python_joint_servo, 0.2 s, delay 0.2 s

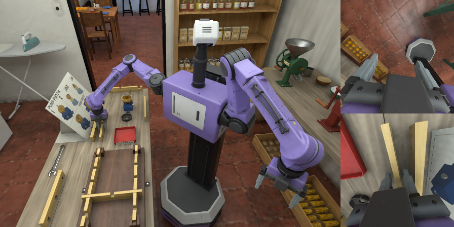R joints 66 107 96 117 -67 -86 -14, 336 -506 33, 0 -1 -100, 75 -66 0, 30. L joints 168 -14 -55 116 43 -82 -37, 314 476 299, 0 0 -100, 0 -100 0, 94. Torso joints 705. Base. Camera 794 446 898, -60 -51 -62, -64 77 0
right.servo_j([1.157, 1.871, 1.671, 2.040, -1.170, -1.493, -0.238])
right.gripper.move(0.030)
left.servo_j([2.933, -0.245, -0.951, 2.023, 0.746, -1.437, -0.646])
left.gripper.move(0.094)
torso.move(0.705)
base.move(0.000, 0.000, 0.000)

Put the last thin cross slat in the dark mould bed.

right.servo_j([1.157, 1.870, 1.671, 2.038, -1.170, -1.492, -0.239])
right.gripper.move(0.000)
